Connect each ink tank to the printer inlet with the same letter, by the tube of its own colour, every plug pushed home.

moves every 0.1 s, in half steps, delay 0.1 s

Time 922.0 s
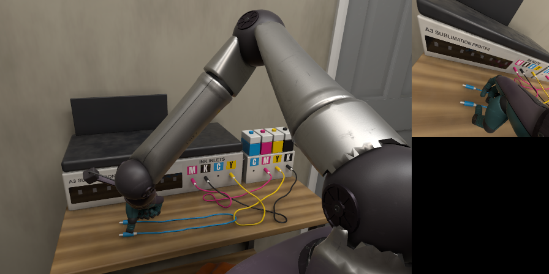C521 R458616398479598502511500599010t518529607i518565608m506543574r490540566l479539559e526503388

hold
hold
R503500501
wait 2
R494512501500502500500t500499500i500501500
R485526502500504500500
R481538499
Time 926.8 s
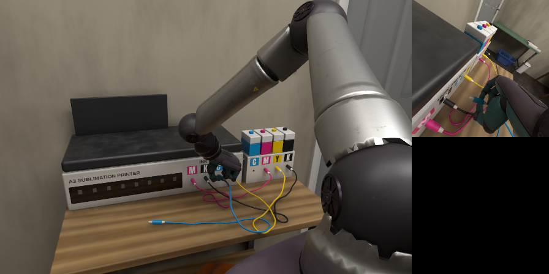C521 R517608440494599516594500535001t518535606i519556607m506545563r490543555l478542551e553498388

R505544536
R498532524
hold
hold
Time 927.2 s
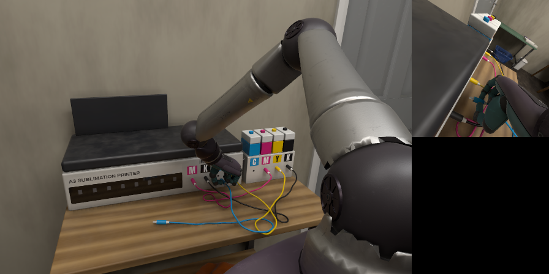C521 R518615446495599516595500530001t518535606i519556607m506545563r490543555l478542551e551506392

hold
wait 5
R500500500500506500500
R499500503500510500500
R497500506500514500500
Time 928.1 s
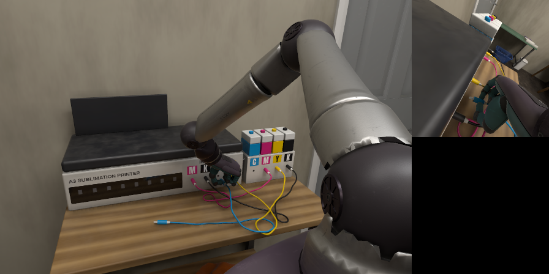C521 R518616447495599516595500530001t518535606i519556607m506545563r490543555l478542551e551507393

R497498506500516500500
R497498506500518500500
R497498506500516500500
R496498509500512500500
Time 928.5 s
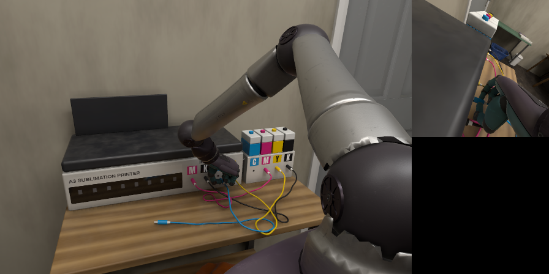C521 R517616448496599517598500522001t518535606i519556607m506545563r490543555l478542551e549509393

R495500512500508500500
R495498512
R498498508
R498498505
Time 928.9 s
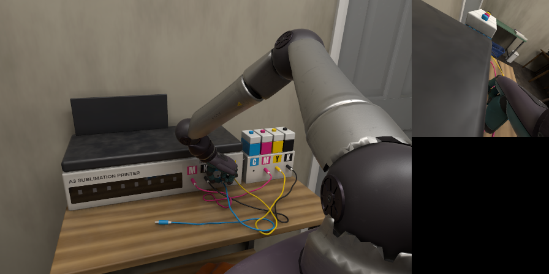C521 R516616450497599516599500516001t518535606i519556607m506545563r490543555l478542551e547511394

R499498503
R499500503
R500500504
R498500505
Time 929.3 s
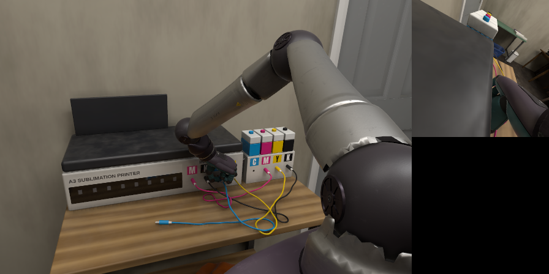C521 R516616451497599517599500515001t518535606i519556607m506545563r490543555l478542551e547511394

R498498505t501509496i501492496
R498498505t502510495i502490495
R498498505t503512494i503488494
Rt503513493i503487493
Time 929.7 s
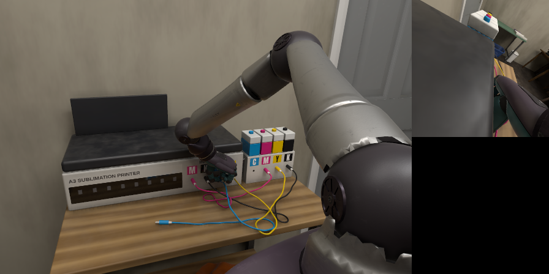C521 R516616451497599517599500515000t517535605i519556607m506545563r490543555l478542551e547512394

Rt503515491i503486491
Rt504516491i503485491
Rt504517490i504484490
Ri503484490
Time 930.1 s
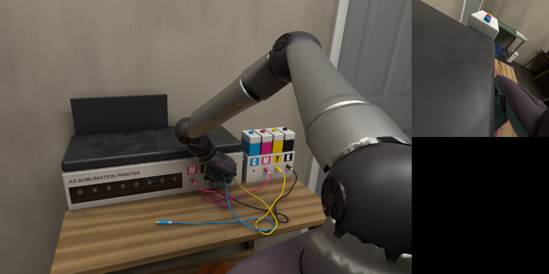C521 R516616451497599517599500515000t516536605i519556607m506545563r490543555l478542551e547512395

hold
R499498507
R498498513
R495498516500498500500
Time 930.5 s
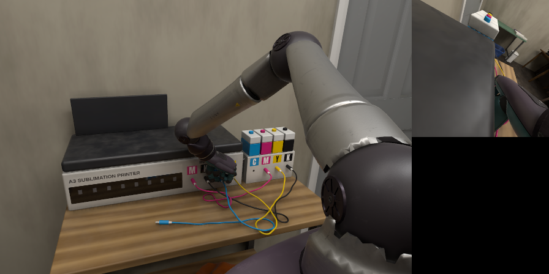C521 R516616451497599517599500515000t516536605i519556607m506545563r490543555l478542551e547512395

R494496522
R492496526
R492496526500498500500
R493498520
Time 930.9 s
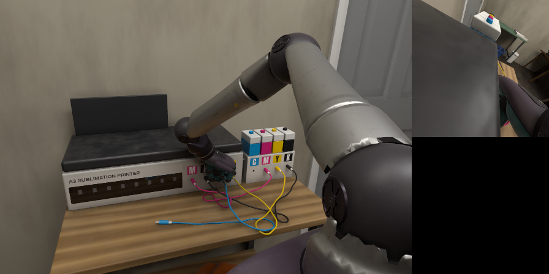C521 R515616453497599516599500516000t514536605i519556607m506545563r490543555l478542551e546513395

hold
hold
hold
R495496512501502502500
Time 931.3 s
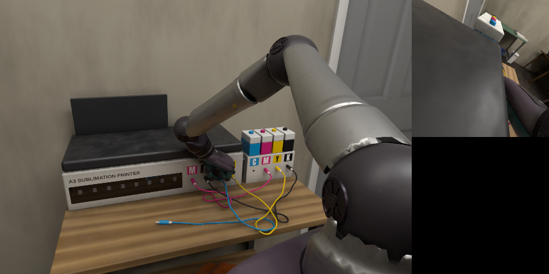C521 R515616454498599516599500516000t514536605i519556608m506545563r490543555l478542551e545514395

R494496510501504502500
R493496511501506502500
R493498511500506500500
R493498511500506500500
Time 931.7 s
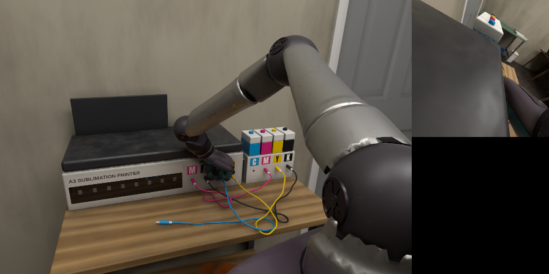C521 R515616454497599516599500514000t514536605i519556608m506545563r490543555l478542551e545514395

R492498509500506500500
R490498510502506499500
R490500510500506500500
hold
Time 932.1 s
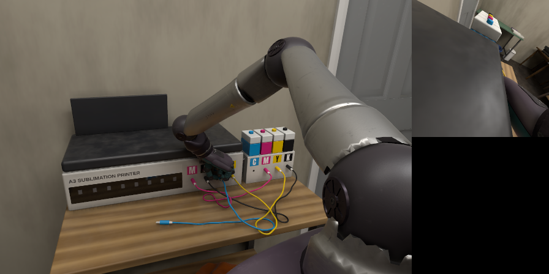C521 R514615454498599516599500510000t514537605i519556608m506545563r490543555l478542551e544515395

R490500510501502502500
hold
hold
hold
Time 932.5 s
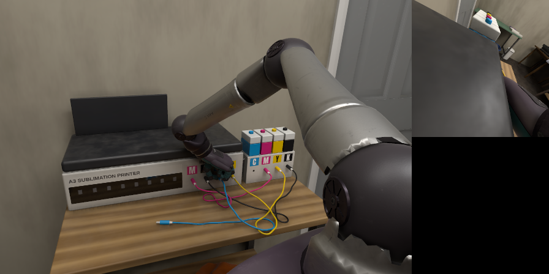C521 R514615454498599517600500508000t514537605i519557608m506545563r490543555l478542551e544515396

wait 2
R493502511
hold
R493504511
hold
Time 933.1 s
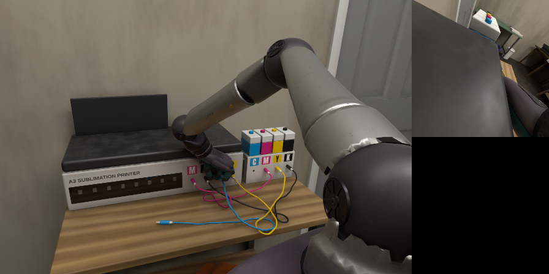C521 R514615454498599517600500508000t514537605i519557608m506545563r490543555l478542551e544515396

hold
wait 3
R490500510
R490498510
R491496512
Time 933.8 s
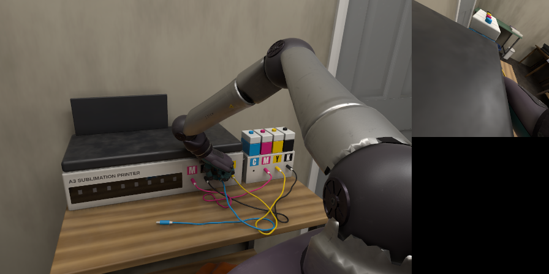C521 R514616454498599517600501508000t514537605i519557608m506545563r490543555l478542551e544515396

hold
R493494511
hold
hold
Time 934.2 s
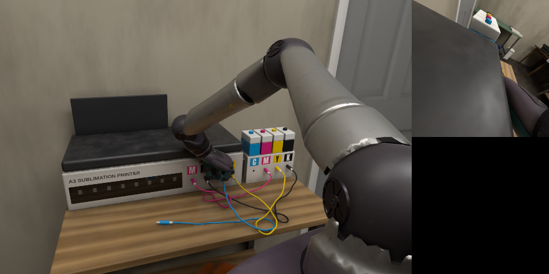C521 R514615454498599517600500508000t514537605i519557608m506545563r490543555l478542551e544515395

R493496508
hold
hold
R498498501t503508496i502490495
R503498494500500500500t500499500i500499500
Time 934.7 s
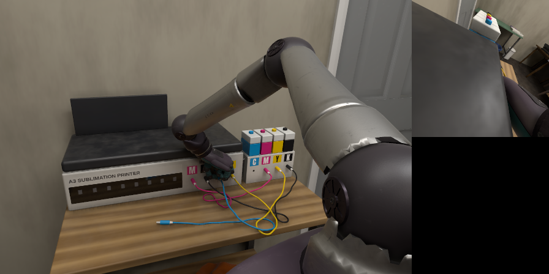C521 R514615455498598518600501509000t514537605i519556608m506545563r490543555l478542551e544515395

R503500494t500498500i499502500
R503500494t500496501i499504499
Rt500496500
Ri500502500
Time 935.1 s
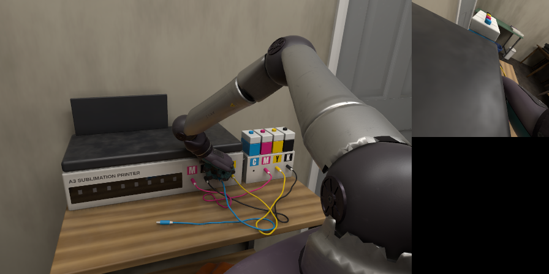C521 R514615454497598518600501509002t515535605i519559608m506545563r490543555l478542551e545514395

R500500496499498498500t499496500
R499500494500494500500
R501502493500490500500t499496501
R500502491500488500500t498496501
